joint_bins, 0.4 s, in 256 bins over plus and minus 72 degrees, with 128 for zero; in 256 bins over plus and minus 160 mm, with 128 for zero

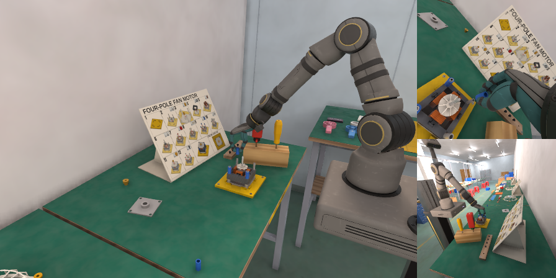R joints 36 25 23 120 47 2 -65, 500 -73 121, -1 1 -100, 100 1 -1, 7, tips 14 29 104, 20 49 105, 5 48 105. Torso joints 590. Base. Camera 144 818 577, 44 -81 -40, -88 -48 1

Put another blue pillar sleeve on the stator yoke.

129 129 129 128 128 127 128 0 128 128 128 128 128 128 128 128 128 128 128 128 128
